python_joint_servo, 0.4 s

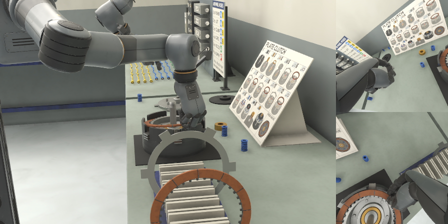R joints 10 75 -28 122 68 -80 121, 462 -298 111, -7 62 -79, 17 -77 -62, 1, tips 17 38 122, 24 57 126, 6 54 126, -14 43 56. L joints 91 53 -88 127 -124 85 -70, 423 44 204, 0 0 -100, -97 -23 0, 0, tips 35 -78 95, 30 -110 121, 6 -40 65, -13 -38 59. Torso joints 735. Base. Camera 65 -1381 493, 29 91 -29, 95 -31 -4
right.servo_j([0.183, 1.309, -0.487, 2.129, 1.186, -1.404, 2.116])
right.gripper.move(0.001)
right.move_thumb(0.017, 0.038, 0.122)
right.move_index(0.024, 0.057, 0.126)
right.move_middle(0.006, 0.054, 0.126)
right.move_ring(-0.014, 0.043, 0.056)
left.servo_j([1.586, 0.925, -1.540, 2.208, -2.165, 1.492, -1.213])
left.gripper.move(0.000)
left.move_thumb(0.035, -0.078, 0.095)
left.move_index(0.030, -0.110, 0.121)
left.move_middle(0.006, -0.040, 0.065)
left.move_ring(-0.013, -0.038, 0.059)
torso.move(0.735)
base.move(0.000, 0.000, 0.000)

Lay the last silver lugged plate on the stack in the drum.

right.servo_j([0.141, 1.403, -0.379, 2.111, 1.295, -1.404, 2.045])
right.gripper.move(0.019)
right.move_thumb(0.017, 0.028, 0.123)
right.move_index(0.025, 0.066, 0.125)
right.move_middle(0.006, 0.066, 0.124)
right.move_ring(-0.014, 0.042, 0.061)
left.move_thumb(0.035, -0.077, 0.095)
left.move_index(0.029, -0.110, 0.121)
base.move(0.000, 0.000, -0.001)
